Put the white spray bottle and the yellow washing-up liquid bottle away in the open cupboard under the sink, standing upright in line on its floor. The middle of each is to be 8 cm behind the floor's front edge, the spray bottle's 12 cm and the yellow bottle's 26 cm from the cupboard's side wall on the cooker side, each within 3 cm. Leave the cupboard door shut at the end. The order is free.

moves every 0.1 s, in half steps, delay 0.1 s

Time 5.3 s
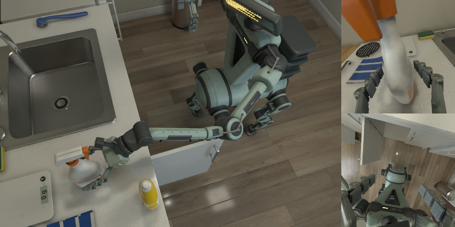C563 R513665438500600500471500596116e535629517 L429701302419545462457500590081e553709346

hold
L501502496
hold
L499502498
L498502499
L499500498
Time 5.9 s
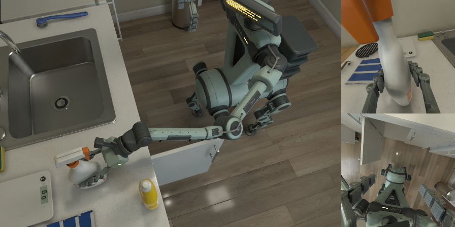C563 R513665438500600500471500596116e535629517 L428701302419545462457500590056e552709347

L502490501
L509480502
L512468505
L511458510
L509468510
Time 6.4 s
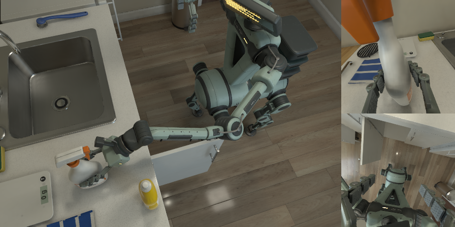C563 R513665438500600500471500596116e535629517 L430697303419545462457500590056e553707346

hold
hold
hold
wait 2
L502492501
L501490504
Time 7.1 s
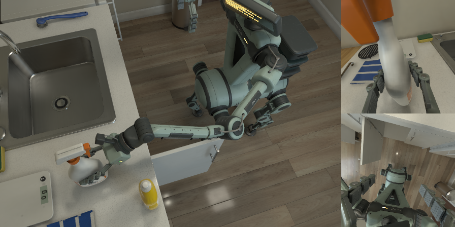C563 R513665438500600500471500596116e535629517 L430695303419545462457500590056e553706346

hold
hold
L502494501
hold
L505494505
L514494513
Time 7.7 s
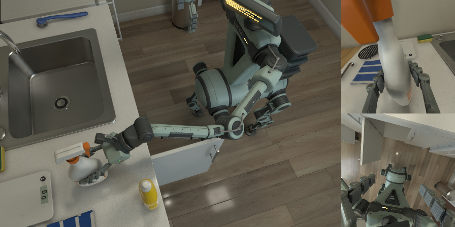C563 R513665438500600500471500596116e535629517 L430695304419545462457500590056e553706346

L525494524
L542490541
L556490558
L568488571
L572490578
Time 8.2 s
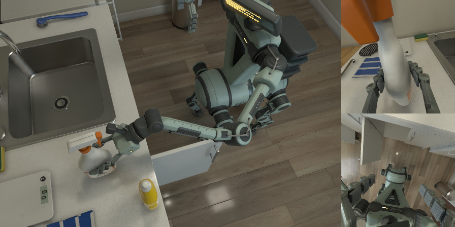C563 R513665438500600500471500596116e535629517 L441694315419544462457500590056e565711339

L574490578499502498500
L574490576
L576490575e534510487
L574490578e529506490
L574490578e527496491
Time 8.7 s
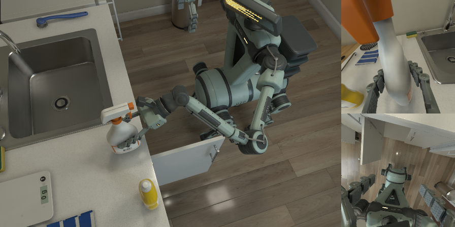C563 R513665438500600500471500596116e535628517 L461692336419544462458500591056e577714334

L574490578e526492489
L571496581e511496495
L564500585e498494501
L552508590e485498504
L541522595e471502508
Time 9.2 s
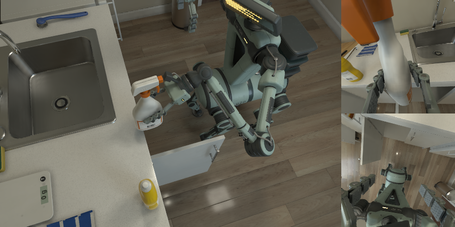C563 R513665438500600500471500596116e535628517 L479692357419545462458500591056e580712332

L525536595e453506517
L510540594e440502524
L495548592e442488523
L484554589e446468524
L477558587500502500500e446464529
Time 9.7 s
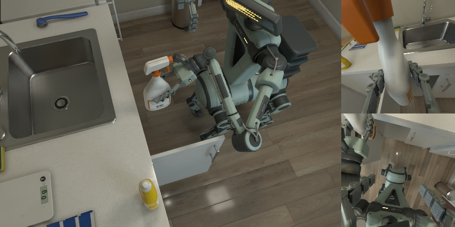C563 R513665438500600500471500596116e535628517 L484704385419544462457500590056e565710339

L475558585e445460533
L474558583e440456540
L474558583e437454550
L474558583e435454558
L476558583e436454564
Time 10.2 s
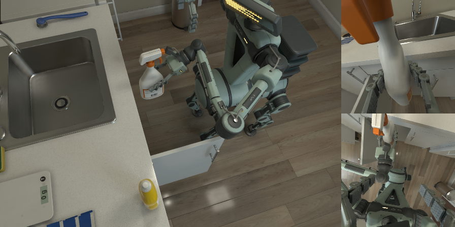C563 R513665438500600500471500596116e535629517 L477720406418544462458500591056e551701348

L476556583501502498500e439454574
L474558583e441454584
L474558583e444456593
L476556581e449468598
L478550574e459474596
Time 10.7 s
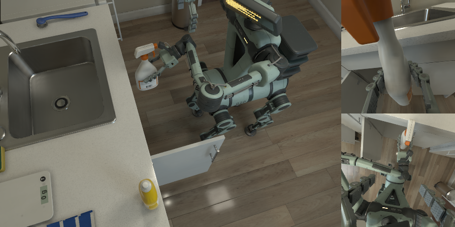C563 R513665438500600500471500596116e535628517 L469737429419544463459500591056e533689371

L481542561500502500500e470488576
L488526542e481504546
L494514526e489510521
Le496502509
L501498502
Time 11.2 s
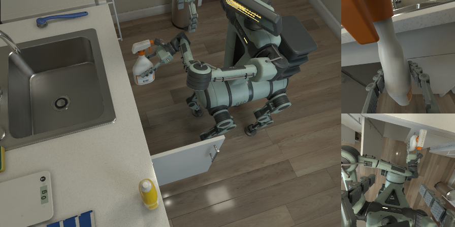C563 R513665438500600500471500596116e535628517 L464748444418544463459501591056e525687389

hold
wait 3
L502496499
L501498498
hold
hold
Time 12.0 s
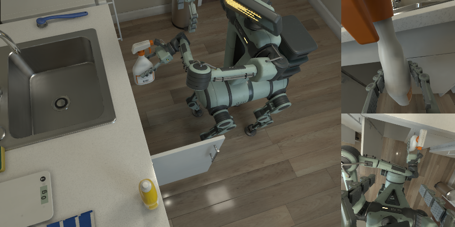C563 R513665438500600500471500596116e535628517 L464749444418545463459500591056e525687389

hold
R502502499 L501498502
R502510499e500512500 L501508502e500510500
R501522502e500524500 L502518499e501522498
R500532500e500534500 L502528499e501532498
R500538500e500538500 L500534500e500536500
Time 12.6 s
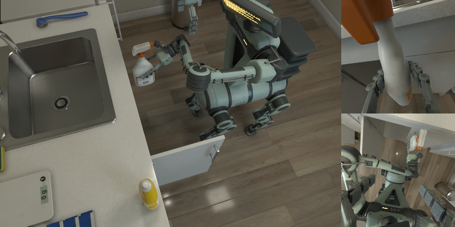C563 R513669438500600500471500596116e535631517 L464752444418545463459500591056e525690389

R502546499e499542502 L502544501e499542502
R502548499e499542502 L502546501e498544501
R500546500e499542502 L502542499e500542500
R501542502e499540502 L502538499e500538500
R501536502e500538500 L501532502e502536499
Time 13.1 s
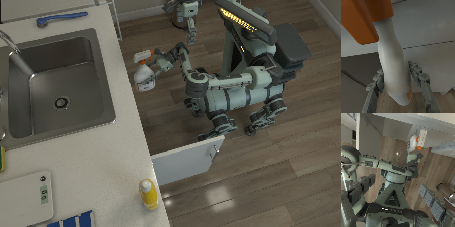C563 R513683438500600500471500596116e535645518 L464767444418545463459500591056e525704389

R502536499e500538500 L501534502e500536500
R502536499e500538500 L502534499e500536500
R500538500e500538500 L502536499e500538500
R501538502e500538500 L502534501e502536499
R502536501e502538499 L502532501e502536499
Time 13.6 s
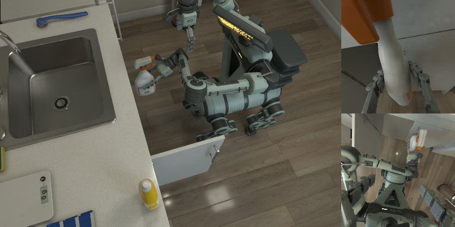C563 R513694438500600500471500596116e535655518 L464777444418545463459500591056e525715389

R502536499e500540500 L501532502e502536499
R502540499e500540500 L500536500e500538500
R500542500e500540500 L500538500e500538500
R500538500e500540500 L502536499e502538499
R502536499e500540500 L502532501e501536498
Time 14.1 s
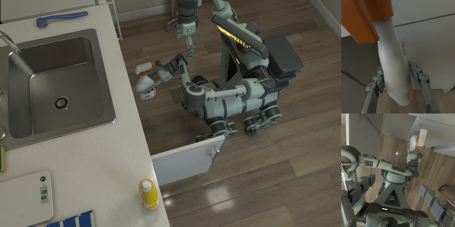C563 R513705438500600500471500596116e535667518 L464789444418545463459500591056e525726389

R502538499e500540500 L502534501e502538499
R500540500e500540500 L502536499e500538500
R500538500e500540500 L500536500e500538500
R502536501e500540500 L500534500e502536499
R502532501e503540497 L502528501e501534498
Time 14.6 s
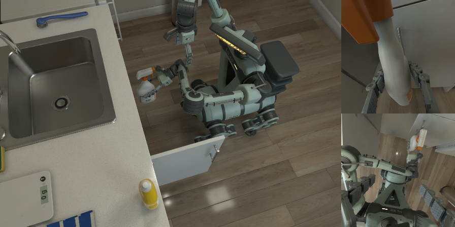C563 R513716438500600500471500596116e535678518 L464799444418545463459500591056e525737389

R500524500e503534497 L502520501e503528497
R500514500e501520498 L500510500e501518498
Le500506500
hold
hold
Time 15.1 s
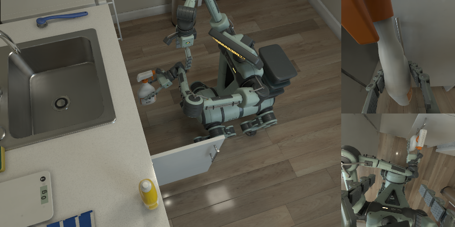C563 R513719438500600500471500596116e535683517 L464803444418544463459500591056e525742389

hold
hold
L503506495500498500500
L506520490500494500500
L507542480500490500500e494518508
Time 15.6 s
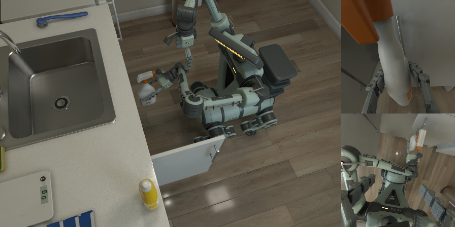C563 R513719438500600500471500596116e535682517 L464805443419545461457500590056e525743389

L507560471500488500500e492514519
L504574460500484500500e491524515
R502500499 L502582452501482498500e493542504
L498586447501482498500
L494582444500484500500
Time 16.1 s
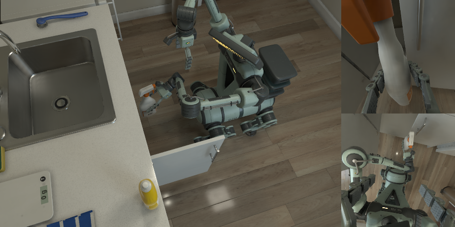C563 R513720438500600500471500596116e535683517 L465825432425545451445500584056e523750391

L487578443500486500500
L482578441500488500500
L477574438500488500500
L473572437502490499500
L469570436501492498500e510550483
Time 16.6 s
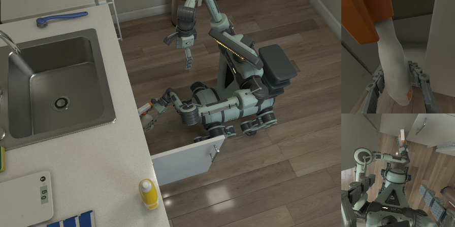C563 R513720438500600500471500596116e535683517 L460848415432545441434500576056e523765390

L466568434500494500500e514560482
L468566434500494500500
L468566434500492500500
L466566434500492500500
L466564434502494499500
